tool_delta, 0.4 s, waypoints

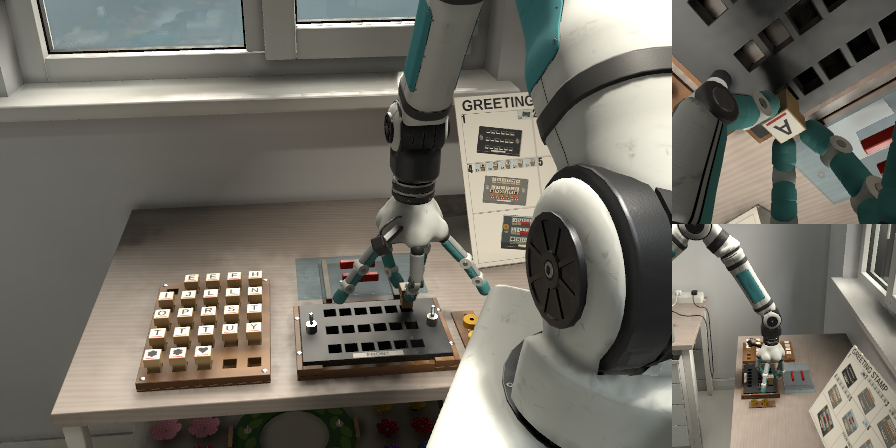R 105 547 807, 0 100 0, -9 0 100, 23, tips 0 -19 147, 107 -35 135, 11 16 147, -11 16 147, -106 -34 135. Base. Camera 1350, 0 48 88, 100 1 0

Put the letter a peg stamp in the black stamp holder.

R500500509499501500485t500502498i499500499m499498499r501497499l500500499 B500500500
